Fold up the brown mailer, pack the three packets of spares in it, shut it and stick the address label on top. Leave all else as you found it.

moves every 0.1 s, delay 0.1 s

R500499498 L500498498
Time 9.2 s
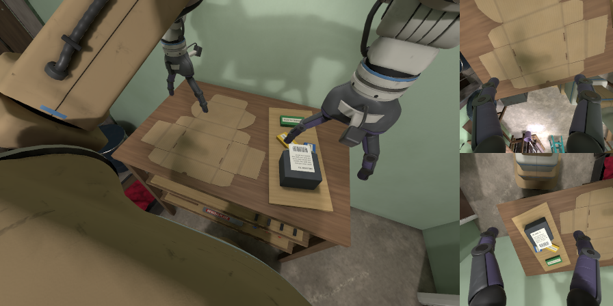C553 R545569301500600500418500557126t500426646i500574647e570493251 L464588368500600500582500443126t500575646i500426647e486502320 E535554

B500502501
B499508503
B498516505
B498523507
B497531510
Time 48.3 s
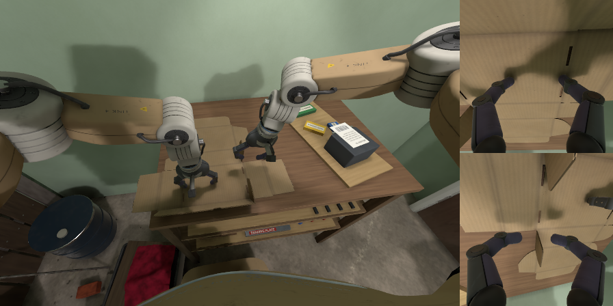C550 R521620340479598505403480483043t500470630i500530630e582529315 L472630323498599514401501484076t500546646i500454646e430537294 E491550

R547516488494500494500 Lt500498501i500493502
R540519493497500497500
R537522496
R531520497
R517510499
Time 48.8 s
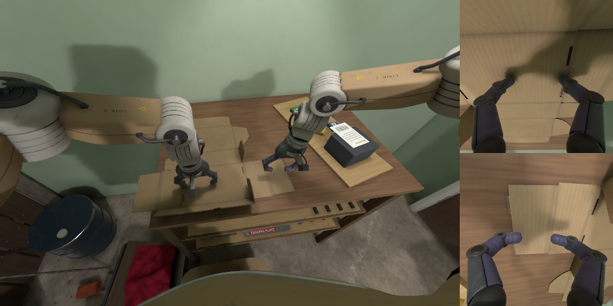C550 R544630336486599498402486485043t500470630i500530630e595534312 L472630323499599514401501484076t500547646i500454647e430537294 E491550

R505503499
hold
hold
Li500492501
Lt500497500i500491501
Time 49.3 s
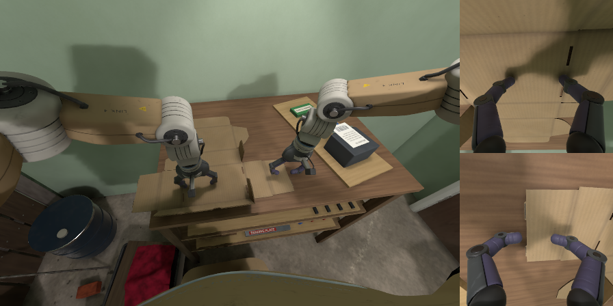C550 R547632335486599498402486485043t500470630i500530630e596534311 L472630324499599514401501484076t500547646i500455647e430537294 E491550

R499499500
hold
hold
R498503500
R497506500
R496505499
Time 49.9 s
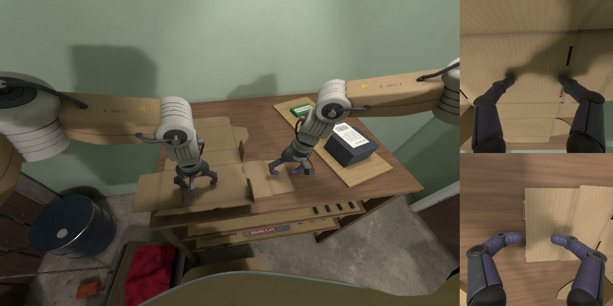C550 R546633336486599498402486485043t500470630i500530630e595535312 L472630324499599514401501484076t500547646i500454647e430537294 E491550

R496502499
R495500499
R495500499
R496500498
R496499498 Lt500497501
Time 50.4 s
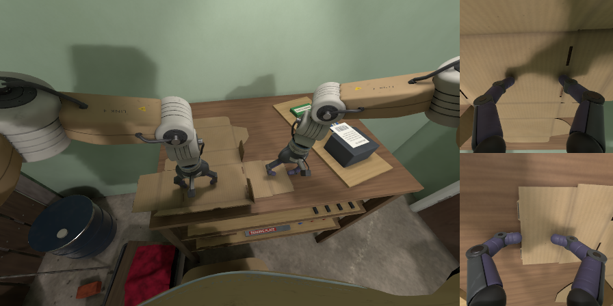C550 R544634336486599498402486485044t500469630i500530630e593536313 L472630324499599514401501484076t500547646i500454647e430537294 E491550

R497498499
R497496499e497494502
R497491499e499493501 Li500491500
R497487499e500491500
R494481498t500503499e498490499
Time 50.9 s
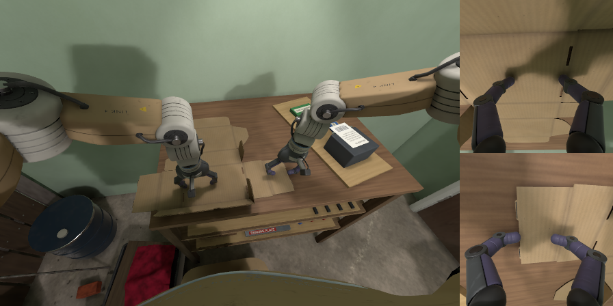C550 R544632336486599498402486485046t500467631i500530630e593534313 L472630323498599514401500484076t500547646i500454646e430537294 E491550

R490477498t500504499 Lt500497500
R485476497t500505499 Li500491501
R481478496t500507498
R477481496
R478485496t500509498
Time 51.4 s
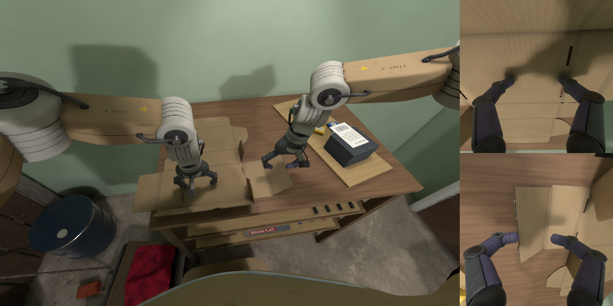C550 R539621335487599498402487485048t500465631i500530630e590528313 L472630323498599514401500484076t500547646i500454646e430537294 E491550

R493490498499500501500 Li500490502
R513499501t500507500
R528514503t500501500
R530528503t500497501
R519535502t500495501 Li500491501
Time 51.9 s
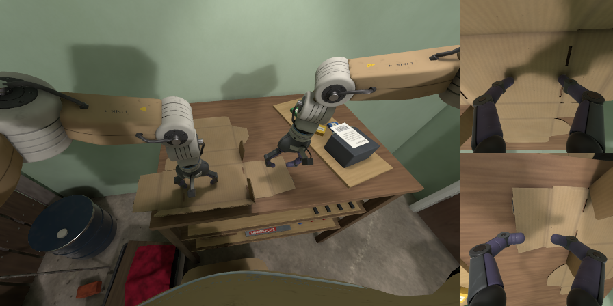C550 R543622335486599497402486485039t500474629i500530630e593528312 L472630324499599514401501484076t500546646i500453647e430537294 E491550

R505534500 Li500491501
R493520498
R487507497e488502505
R485500497e487498505
R485496498 Li500491501
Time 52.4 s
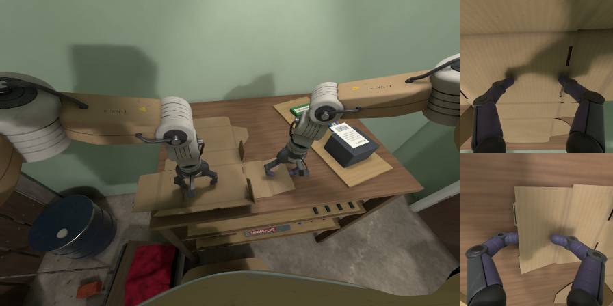C550 R542634335486599497402486485044t500469630i500530630e591536313 L472630324499599514401501484076t500546646i500454647e430537294 E491550

R485487498
R485477497
R482468496
R479464497500500502500
R474463496500500504500t500501500
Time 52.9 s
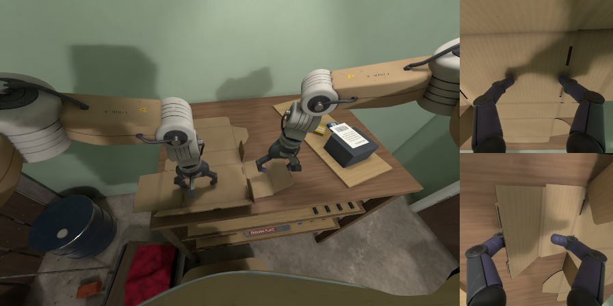C550 R533622334485599498402485485045t500468630i500530630e587529314 L472631324499599514401501484076t500546646i500454647e430537294 E491550

R471467495499500505500 Lt500498501
R465473495499500506500
R463480494499500507500t500502499
R462489494499500508500
R463495494498500508500t500502500e485503503
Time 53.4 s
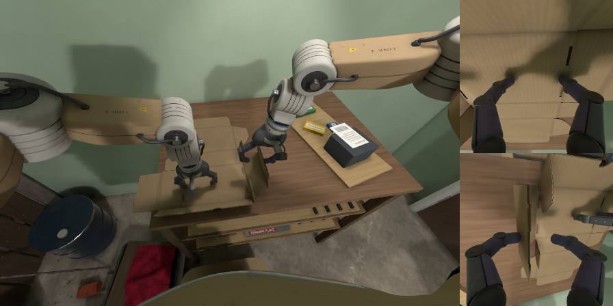C550 R515610331474596497405474486044t500469630i500530630e581525315 L472631324499599514401501484076t500547646i500454647e430537294 E491550

R465499495498500509500t500502500
R473499496499500509500
R496494499499500508500t500501501
R520487502500500506500
R534483504500500505500t500500501
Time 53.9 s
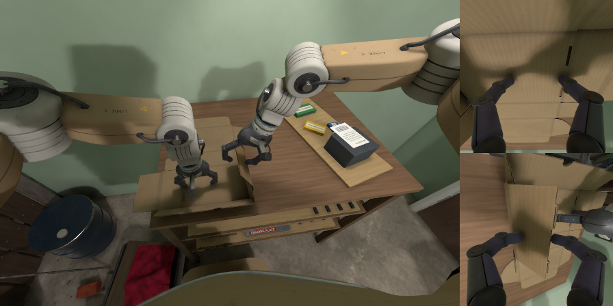C550 R508606330461592494409461487043t500471630i500530630e584527314 L472630323498599514401501484076t500546646i500454647e430537294 E491550

R541483504499500505500
R543483505499500505500 Lt500498500
R541484505499500504500
R527486503500499499500t500499499e516489490
R512488501500499494500 Lt500498500
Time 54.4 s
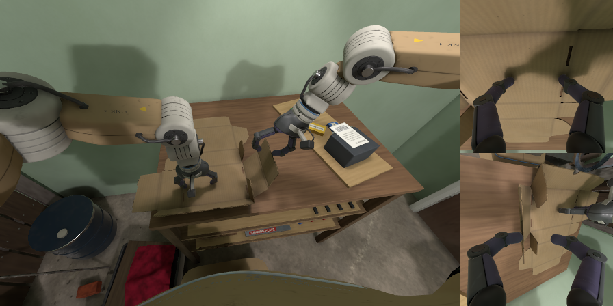C550 R527598333455589494412455487043t500470630i500530630e603524307 L472630324499599514401501484076t500547646i500454647e429537294 E491550

R502492500500500494500
hold
hold
hold
Lt500498501
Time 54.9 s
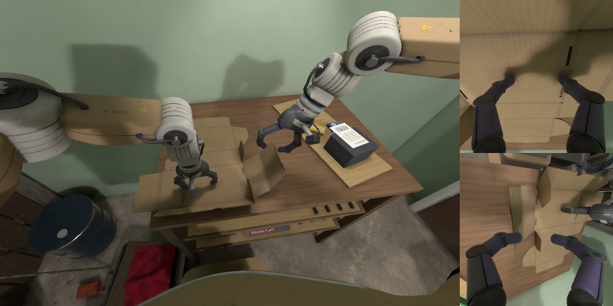C550 R528597333460591494410459487044t500469630i500530630e601522307 L472630324499599514401501484076t500547646i500454646e430537294 E491550

R496498499501498499500t500497502i500505505 L500508498t500494497i500501496
R478493496507487495500t500493510i500516517 L501500499t500490492i500511487
R458488493513475491500t500486515i500515515 L501489499t500487486i500514485
R447488490517469488500t500488513 L498473497t500488488i500512490
R448495489517469488500 L496464493t500487495i500514499e496471498
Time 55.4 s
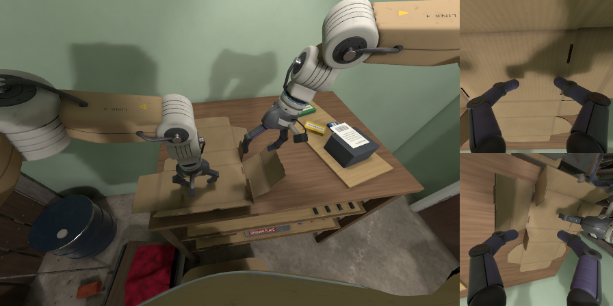C550 R514593331472596498415474454072t500457644i500546646e583514310 L472626323498599514401500484049t500533633i500467633e429534293 E491550

R455516489516471489500i500500501 L494459486t500504503i500503498e493464496
R464538492514474491500 L492461478t500505501e489461493
R473550494510481494500t500499499 L487476465498500500500t500504497e481472493
R481552496506489496500t500499500 L481492452497500500500t500498495e476488495
R487549497504495498500 L479499446497500500500t500495498i500505497e475496496
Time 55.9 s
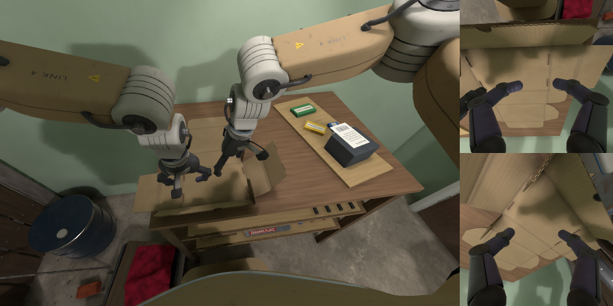C550 R497612328485598510440499420075t500454646i500546647e555520313 L467611308498599513401500485045t500533631i500471631e421518290 E491550

R492545498502499500500 L480502445497500500500t500490499i500516493e483492495
R497538498 L485514449t500501501i500501500e494500499
R501528499 L491526460498500500500t500502499i500494502e504515504
R502516499 L496533480
L498532496
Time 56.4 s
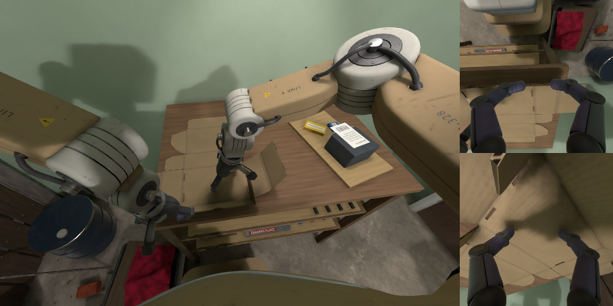C550 R494630327485598511441500420076t500453646i500546647e550532314 L460620287499599510401500485041t500530630i500472630e419521291 E491550

L499520502
hold
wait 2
L501499499
R501501499
R501504499
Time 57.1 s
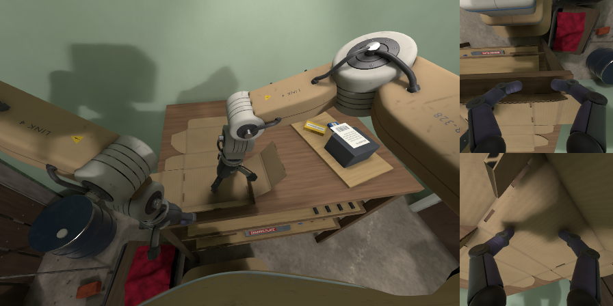C550 R494630327485598511441500420076t500454646i500546646e551532314 L460626288499600510401500485044t500531630i500470630e419526292 E491550

R501507499
R501509499
hold
R502509499
hold
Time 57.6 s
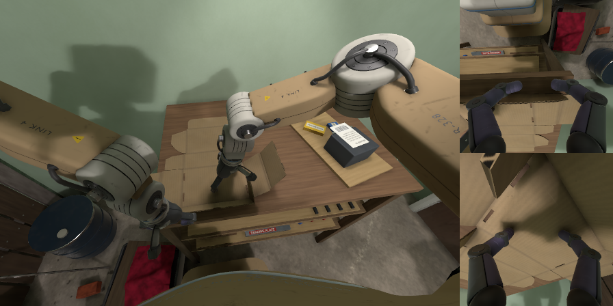C550 R494630328484598511441500420076t500453646i500546645e551533314 L460626288499599510401500485044t500531630i500470630e419526292 E491550

Ri500499502
hold
Ri500499503 L500499501
R501510498 L498499512
R501511498 L496499524500501500500
L495498528500504501500
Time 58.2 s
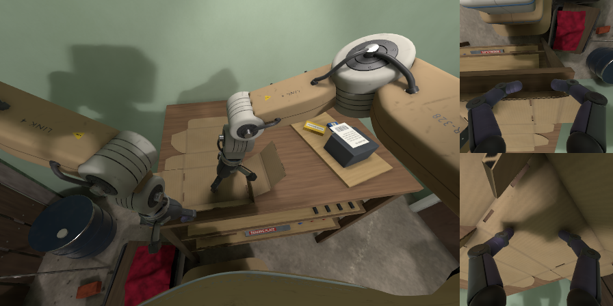C550 R494630328484598511441499420076t500453646i500546646e551533315 L459626294499600510401500485044t500531630i500470630e416527292 E491550

R502510499t500501501 L495498525501509501500
L497498518503519502500
L498498511505527504500
L499498508505531504500e502492499
L501498508504533503500
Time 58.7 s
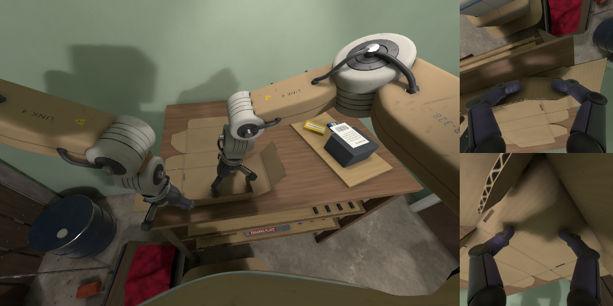C550 R494630328484598511441499420076t500453646i500546646e551533315 L457625302498599515402496517044t500531630i500470630e415525292 E491550

L502498507504533503500
L504498507504534502500
L507498507503534502500
L510498506503532502500e500497500
L515498505502525501500e507497501
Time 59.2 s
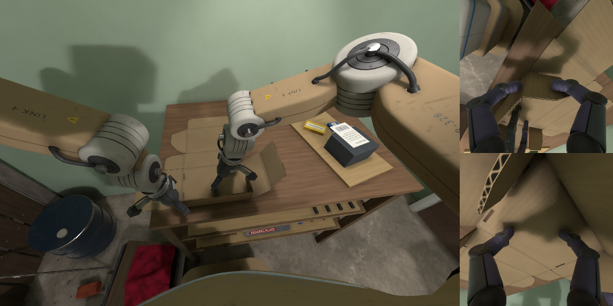C550 R494630328484598511441499420076t500453646i500546646e551533315 L460625307506598520434488574044t500530630i500470630e414523291 E491550

L519499505501517501500
L513499503500509500500
L505498500500503500500
Li500501500
hold
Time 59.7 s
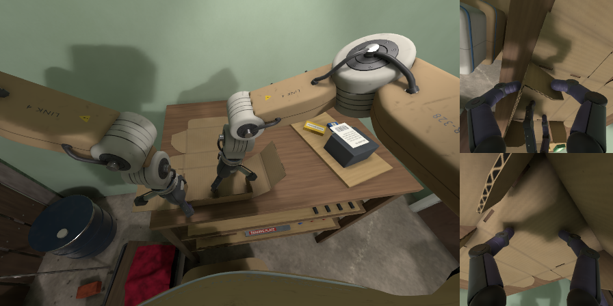C550 R494630328484598511441499420076t500453646i500546646e551533315 L465625308508598520447487584045t500531630i500469631e417522292 E491550

L501499500i500502500
L501499500500501500500t500494499i500506498
L502499500500509500500t500486495i500519492
Rt500501500 L503499499500517501500t500479491i500529484
L502499499500525502500t500481491i500530482
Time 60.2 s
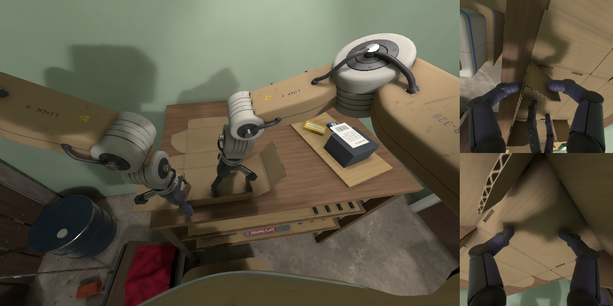C550 R494630328484598511441499420076t500453646i500546646e551533315 L466625308510598519455487588031t500523628i500475629e417523292 E491550

L501499499500530503500t500487495i500524487
L503498500501520502500t500490499i500518493
Ri500500503 L506498499501507500500t500492500i500516495
L509499499t500490497i500518493
L512500498t500488496i500518493
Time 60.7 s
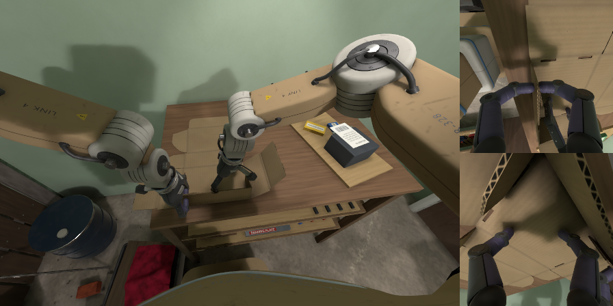C550 R494630328484598511440499420076t500452646i500545647e552533315 L467625307512598516485486598003t500510626i500490625e417522291 E491550

Ri500501502 L514501498t500490495i500516493
Ri500502502 L515502498500497499500t500493497i500511496
Rt500503501 L516502498500481498500t500496499i500506499e517503503
Ri500503502 L516501498500466497500t500498500i500503500
Rt500503501 L512500499500474498500t500500501i500502500
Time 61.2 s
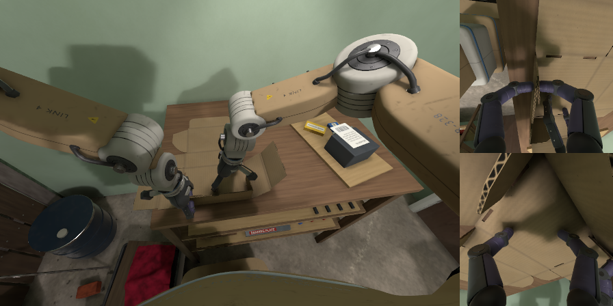C550 R494630328483598511440499420076t500453646i500545647e552533315 L472625306510598519461487591006t500510628i500488629e423523292 E491550

Rt500503500i500503501 L507499500500489499500i500501499
L503499500500497500500t500501500i500501499
R502511497 Li500500499
Li500500501
hold
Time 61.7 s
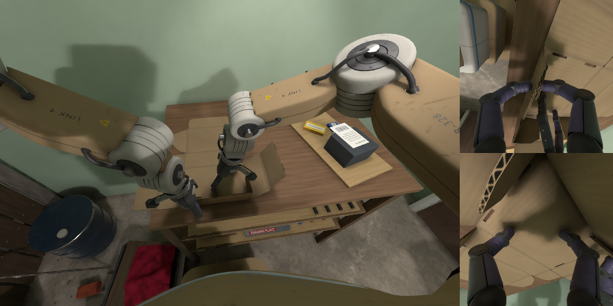C550 R494630328484598511440499420076t500454646i500546647e551533314 L473625306509598520452487587009t500512629i500486629e424523293 E491550

Lt500501501
Li500500499
L500499499i500500499
L499497498i500501500
L498493496t500500499i500500501
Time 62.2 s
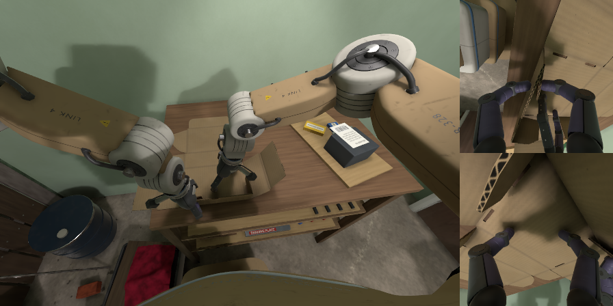C550 R494630328484598511440499420076t500454646i500546646e551533314 L473625306509598520452487587012t500513630i500484630e424523292 E491550

L497483493t500502499i500498500
L497472491t500504499i500496499
L493464492t500517500i500485499
L489463494499499500500t500519501i500484498
L486471500498491498500t500513501i500489499
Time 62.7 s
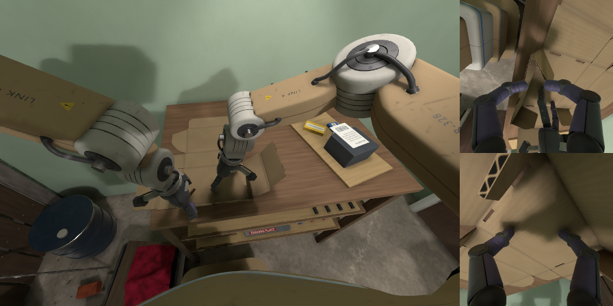C550 R494630328484598511440499420076t500454646i500546646e551533314 L469611302509598520451487586039t500528630i500472630e419512289 E491550

Rt500501501 L485482507496480497500t500503501i500497500e482488492
L484491511494472496500i500501501e484497495
L485496512494468495500t500498500i500502501e483503497
L485498512494466494500e483505497
L485498513494467494500
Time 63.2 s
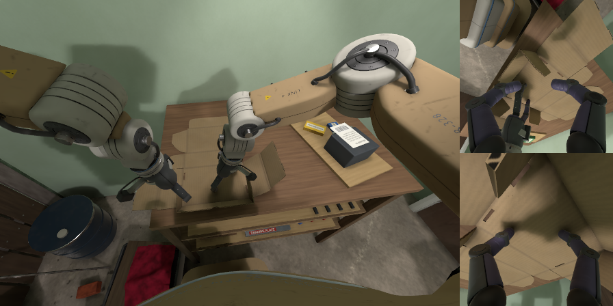C550 R494630328484598511440499420076t500454646i500546646e551533314 L461606307509598515415500553044t500531631i500470631e409510286 E491550

L486498513494467494500
L486499512494467494500
L485499512494467494500
L484500515494468495500
L484509527495479497500
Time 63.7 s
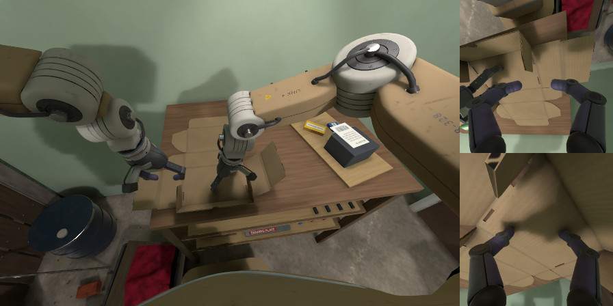C550 R494630328484598511440499420076t500453646i500546646e551533314 L453606315512599510401513494044t500531631i500470631e401515284 E491550

L483520542495491498500e511517510
L482526550495499499500
Rt500502500 L482527550496501500500
L486528541498501500500
L491530529
